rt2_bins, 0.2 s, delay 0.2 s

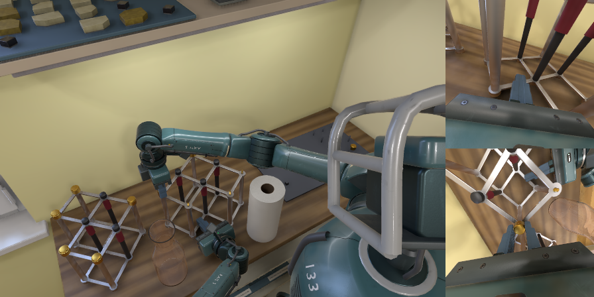R 588 -92 186, 0 0 -100, -85 53 0, 23. L 494 -144 26, 88 -39 -29, -40 -92 1, 0. Base. Camera 123 308 906, 38 -62 -69, -85 -52 -1

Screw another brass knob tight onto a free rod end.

0 128 128 128 128 128 142 172 128 128 128 128 128 128 255 128 128 128
